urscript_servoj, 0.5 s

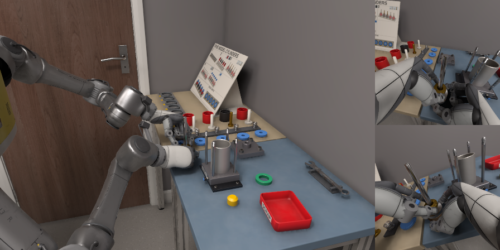R joints 31 25 -59 109 -10 -59 124, 620 50 16, 31 75 -59, 93 -38 0, 27, tips 14 20 134, 17 78 135, 7 48 68, -11 47 60. L joints 42 43 -63 123 8 -76 124, 619 61 53, 28 -56 -78, -89 -45 0, 18, tips 15 -26 135, 16 -73 135, 7 -48 67, -11 -47 60. Torso joints 652. Base. Camera 444 -741 500, 21 89 -42, 97 -24 -2
servoj([0.5392, 0.4372, -1.0341, 1.9075, -0.1744, -1.0268, 2.1674]) # right
rq_move(189) # right
set_thumb([0.014, 0.020, 0.134]) # right
set_index([0.017, 0.078, 0.135]) # right
set_middle([0.007, 0.048, 0.068]) # right
set_ring([-0.011, 0.047, 0.060]) # right
servoj([0.7286, 0.7457, -1.0977, 2.1537, 0.1440, -1.3317, 2.1689]) # left
rq_move(211) # left
set_thumb([0.015, -0.026, 0.135]) # left
set_index([0.016, -0.073, 0.135]) # left
set_middle([0.007, -0.048, 0.067]) # left
set_ring([-0.011, -0.047, 0.060]) # left
set_torso([0.652])
set_base([0.000, 0.000, 0.0000])

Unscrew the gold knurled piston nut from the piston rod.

servoj([0.5387, 0.4375, -1.0349, 1.9075, -0.1759, -1.0282, 2.1668]) # right
rq_move(226) # right
set_thumb([0.019, 0.045, 0.128]) # right
set_index([0.019, 0.052, 0.128]) # right
set_ring([-0.011, 0.046, 0.061]) # right
servoj([0.8143, 0.9109, -1.1403, 2.0909, 0.4389, -0.8551, 1.8230]) # left
rq_move(194) # left
set_thumb([0.013, -0.020, 0.134]) # left
set_index([0.016, -0.080, 0.135]) # left
set_middle([0.007, -0.047, 0.070]) # left
set_ring([-0.011, -0.046, 0.063]) # left
set_torso([0.651])
set_base([0.000, 0.000, -0.0001])
